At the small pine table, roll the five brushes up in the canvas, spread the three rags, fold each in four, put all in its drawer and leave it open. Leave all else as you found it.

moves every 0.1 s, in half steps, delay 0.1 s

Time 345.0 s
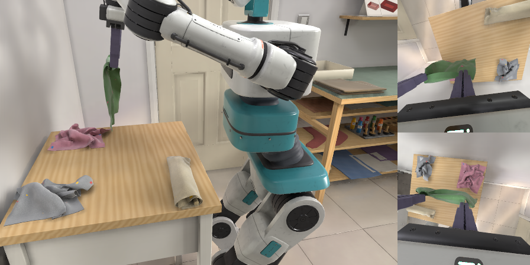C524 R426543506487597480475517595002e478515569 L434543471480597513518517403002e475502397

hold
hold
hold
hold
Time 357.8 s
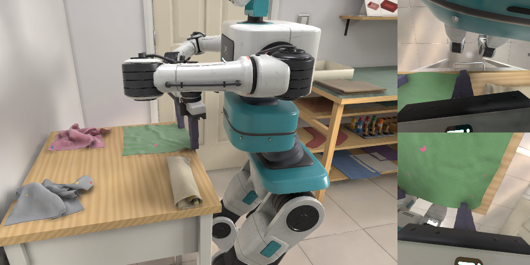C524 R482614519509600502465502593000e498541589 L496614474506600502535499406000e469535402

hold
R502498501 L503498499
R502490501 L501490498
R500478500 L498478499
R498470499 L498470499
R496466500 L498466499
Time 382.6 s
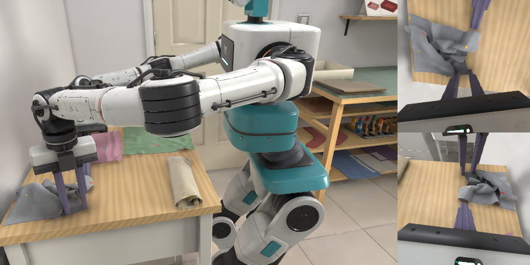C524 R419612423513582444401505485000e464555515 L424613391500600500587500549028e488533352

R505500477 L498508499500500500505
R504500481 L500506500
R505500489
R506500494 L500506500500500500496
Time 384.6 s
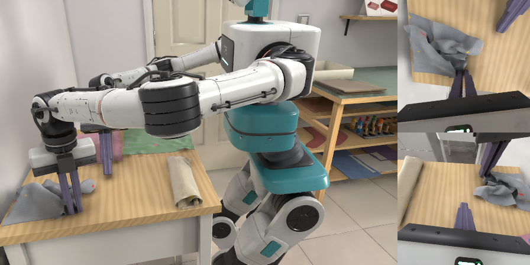C524 R433611427512582444401505485000e465558528 L424614391500600500587500549008e487533353

R487470518522494506500
R487466513528494508526
R489470510526496507500
R491478506520496505500
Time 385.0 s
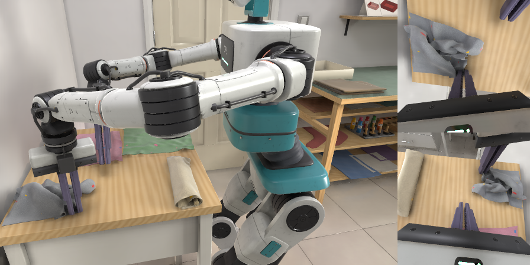C524 R431604431509591460402502483016e462550525 L424614391500600500587500549008e487533353

R495490504
R499496502503500502500
hold
R498500499
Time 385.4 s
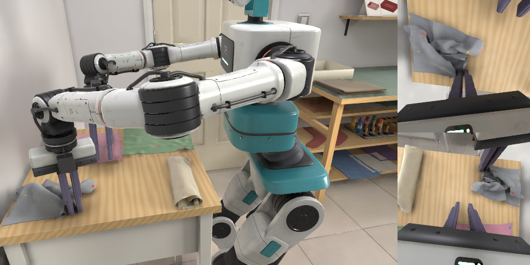C524 R430602432507594467402501482026e461545520 L424614391500600500587500549008e487533353

hold
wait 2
L502500497
L504494493
L505486491
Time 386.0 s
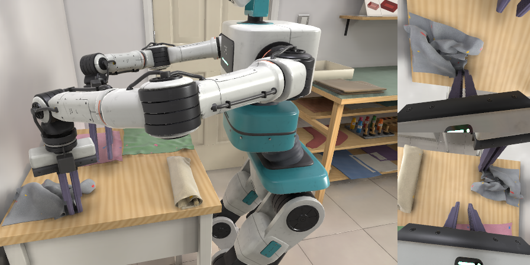C524 R430602432507594466402501482026e461545520 L424614390500600500587500549007e487533353

L505478489500500500495
L503480490
L502486492
L502492497
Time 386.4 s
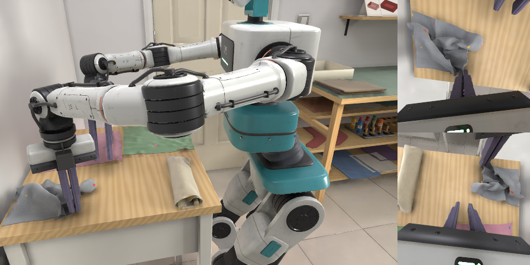C524 R430602432507594466402501482026e461545520 L425610388500600500587500549002e489532351

hold
hold
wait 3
L499496495500502500500
L497492489500504500500
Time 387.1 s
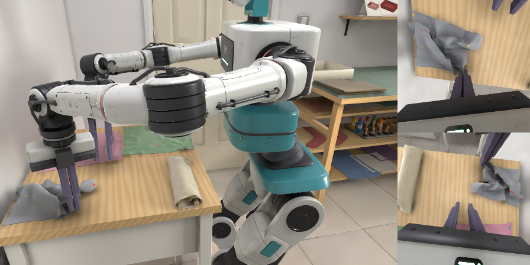C524 R430602432507594466402501482026e461545520 L425609388500600500587500549002e489531350

L498486480499506502500
L498482473499508502500e512488488
L497478466499510502500e515484486
L498474461499512502500
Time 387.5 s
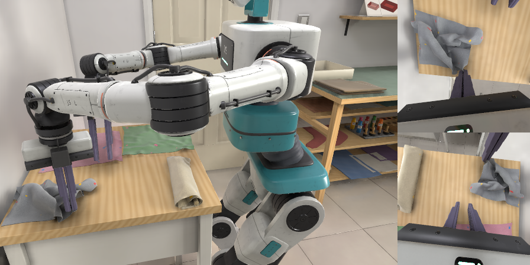C524 R430602432507594466402501482026e461544520 L425607385499600500589501546002e491530349

L497472458499514502500
L497470458501516503500
L497470458498514503500
L496472460498512503500
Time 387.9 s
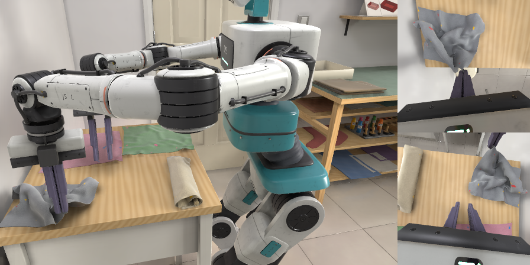C524 R430602432507594466402501482026e461545520 L424600375497600500593503536002e495528345

L496476465499512502500
L497480470499510502500
L499484478499508502500
L499490486
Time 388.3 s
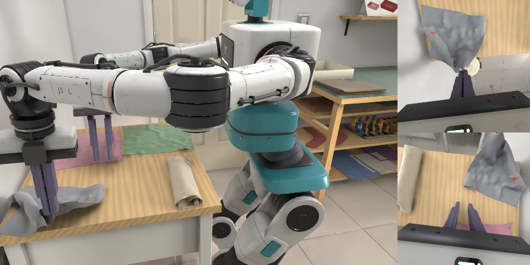C524 R430602432507594466402501482026e461545520 L423595367495600499596505527002e497526343

L500496493
hold
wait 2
L500500500500502500500
hold
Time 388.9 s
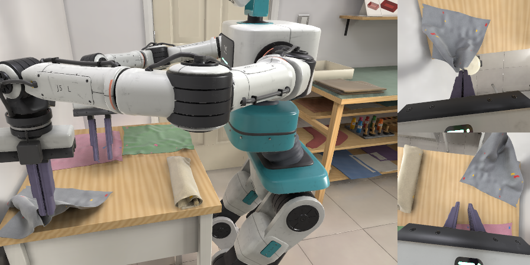C524 R430602432507594466402501482026e461545520 L423593365495600499597505526002e498526343

R502502497
R504502486501502498500
R506504471499506497506
R510508452499508497500
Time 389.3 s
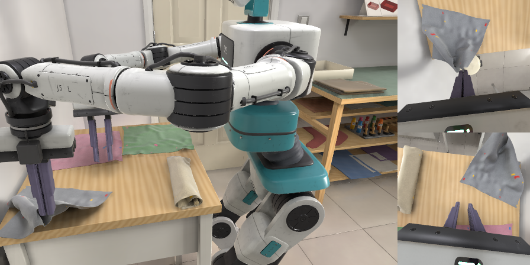C524 R430602431507594467402501482026e461545519 L423593365495600499597505525002e498526343

R513512440500510496504
R515512432500512496500
R514514434498512496500
R511516443499508497500
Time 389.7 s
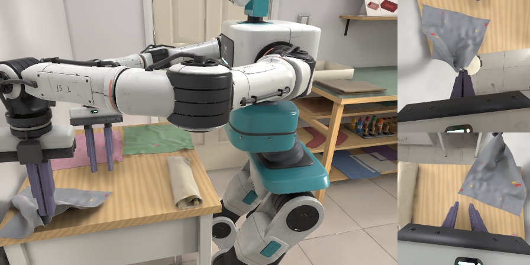C524 R433604418508594466401505490031e462545508 L423593365495600499597505525002e498526343

R509516459500506500500
R506516471
R503520483500500500500
R502520489502500501500
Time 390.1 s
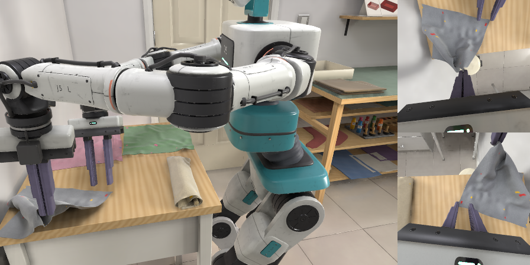C524 R435608408507594465400506494030e465546498 L423593365495600499597505525002e498526343

R501520494502500501504
R499516497
R501514498
R500510500
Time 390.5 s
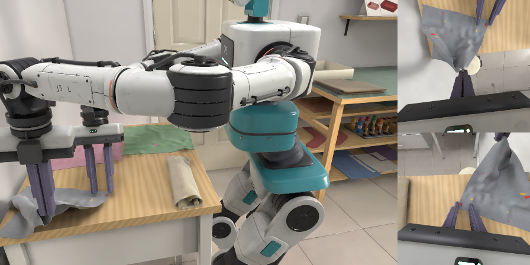C524 R435612407508594467400506494030e467547495 L423593365495600499597505525002e498526343

R500508500500500500504
R499508502500500500497
R499508502501500498493
hold
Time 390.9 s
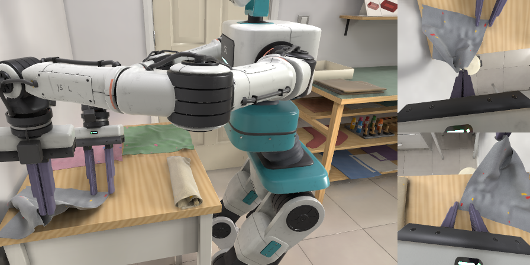C524 R436613407507594466400505494034e467548495 L423593365495600499597505525002e498526343

hold
hold
R502508501500500500495
hold
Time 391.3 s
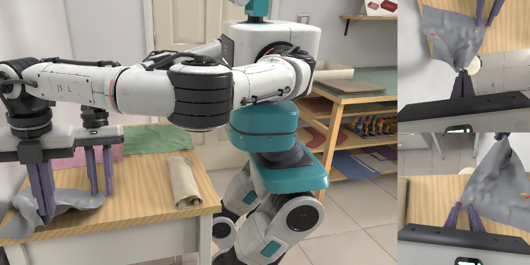C524 R435613407507594466400505494027e467548495 L423593365495600499597505525002e498526343

hold
R502508501501500498495
hold
R503506502501500498496
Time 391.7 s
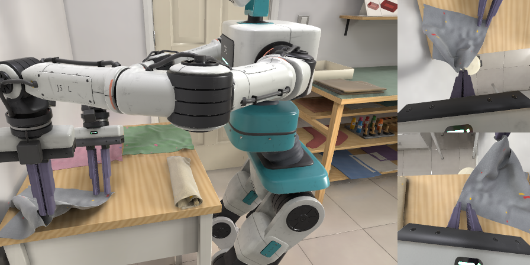C524 R435613406506594466400505494017e467548495 L423593365495600499597505525002e498526343

hold
hold
R502506501501500498496
hold
